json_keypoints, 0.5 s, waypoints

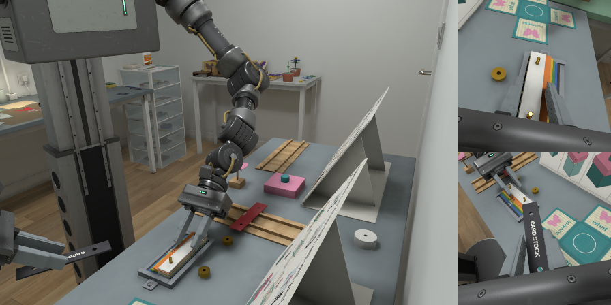R 472 -292 144, 21 76 -62, 96 -27 0, 27. L 483 -44 45, 22 -78 -59, -96 -27 0, 34. Base. Camera 990 -407 487, -66 65 -37, 71 70 -3
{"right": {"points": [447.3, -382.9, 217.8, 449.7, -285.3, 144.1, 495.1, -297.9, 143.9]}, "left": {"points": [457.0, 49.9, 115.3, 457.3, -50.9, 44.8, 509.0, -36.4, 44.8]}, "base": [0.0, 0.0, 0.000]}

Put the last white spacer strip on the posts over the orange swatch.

{"right": {"points": [447.3, -382.7, 217.9, 451.9, -285.8, 144.1, 492.8, -297.1, 144.0]}, "left": {"points": [457.0, 52.7, 130.7, 452.5, -49.5, 60.3, 514.1, -32.2, 60.3]}}
